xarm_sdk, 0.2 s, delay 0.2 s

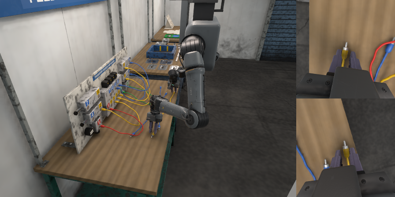R 174 -371 33, -5 -38 -93, -99 12 0, 23. L 245 238 33, 4 38 -93, 99 -11 0, 23. Base. Camera 32 1247 871, 20 -85 -49, -97 -22 -2
right.set_servo_cartesian([173.6, -371.2, 32.7, -180.0, -22.3, -97.1])
right.set_gripper_position(212)
left.set_servo_cartesian([245.2, 237.6, 33.1, 179.9, -22.3, 83.6])
left.set_gripper_position(207)
base.move(0.0, 0.0, 0.0)

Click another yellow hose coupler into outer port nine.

right.set_servo_cartesian([173.8, -371.9, 16.0, -179.9, -22.2, -97.1])
left.set_servo_cartesian([244.7, 238.1, 16.5, 179.9, -21.8, 83.3])
base.move(0.0, -0.1, 0.0)
